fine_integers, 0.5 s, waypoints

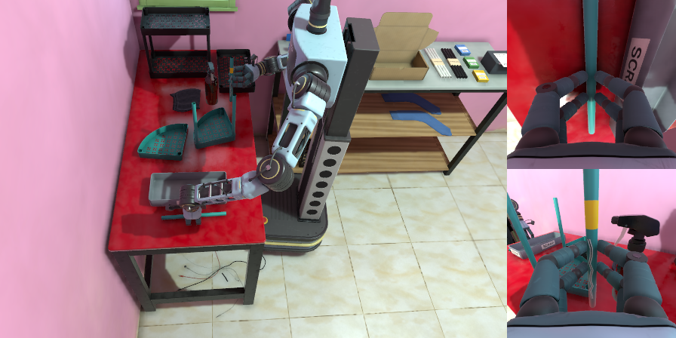R 337 -207 176, 81 59 0, 59 -81 0, 8, tips 18 -11 130, 19 13 130, -19 13 130, -19 -11 130. L 442 406 19, 3 -26 -97, 12 -96 26, 8, tips 19 11 131, 19 -13 131, -19 -12 131, -19 12 131. Base. Camera 269 1124 1266, -3 -61 -79, -100 -3 6
33709,-20717,17617,-18565,-6117,-18592,769,1790,-1119,12964,1857,1270,13039,-1857,1284,13035,-1857,-1112,13000,44203,40626,1933,28752,1853,253,758,1878,1119,13052,1857,-1259,13069,-1857,-1190,13074,-1857,1168,13106,0,0,0

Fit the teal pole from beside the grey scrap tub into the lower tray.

33707,-20703,17622,-18558,-6107,-18592,0,1755,1685,11166,1957,-2922,9643,-1757,-2913,9733,-1757,2881,9703,43957,43051,2042,31234,2002,56,962,1878,1355,13075,1857,-1451,13054,-1857,-1393,13073,-1857,1400,13115,-13,7,1
